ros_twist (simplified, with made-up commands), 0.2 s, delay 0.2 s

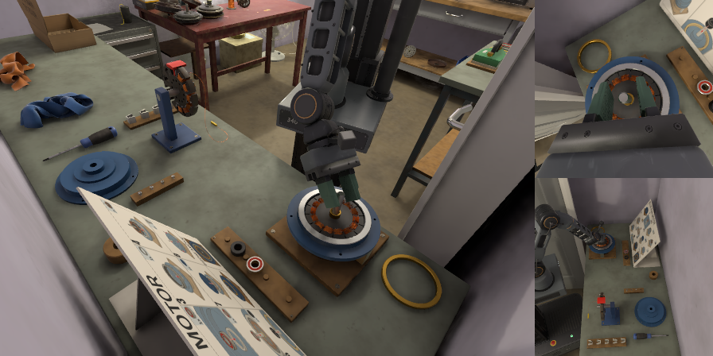R 519 188 136, 49 60 -63, 78 -63 0, 38. Base. Camera 943 213 547, -67 -29 -68, -44 89 5

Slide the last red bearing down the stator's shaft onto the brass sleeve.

twist: {linear: {x: 0.165, y: -0.116, z: 0.058}, angular: {x: -0.12, y: 0.08, z: -0.18}}
gripper: {position: 0.047}
cmd_vel: {linear: {x: 0.000, y: 0.000}, angular: {z: 0.00}}
